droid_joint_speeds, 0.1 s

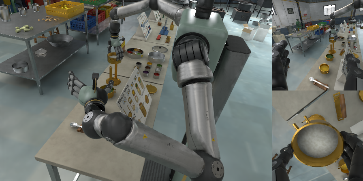R joints 101 48 -121 79 -70 12 -31, 576 -399 246, -2 0 -100, -88 47 2, 105, tips 0 -61 146, 23 56 147, 0 61 147, -23 57 147. L joints -31 47 55 123 -63 45 133, 405 330 499, 49 -87 -7, -86 -47 -18, 126, tips 0 76 145, 23 -74 147, 0 -74 147, -23 -74 147. Torso joints 883. Base. Camera 133 847 888, 15 -79 -59, -96 -25 9

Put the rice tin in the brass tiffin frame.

[-0.02, 0.01, 0.00, 0.01, 0.02, -0.02, 0.00, 0.29, 0.000, 0.000, 0.000, 0.000, 0.000, 0.000, 0.000, 0.000, 0.000, 0.000, 0.000, 0.000, 0.00, 0.00, 0.00, 0.00, 0.00, 0.00, 0.00, 0.00, 0.000, 0.000, 0.000, 0.000, 0.000, 0.000, 0.000, 0.000, 0.000, 0.000, 0.000, 0.000, 0.000, 0.000, 0.000, 0.00]
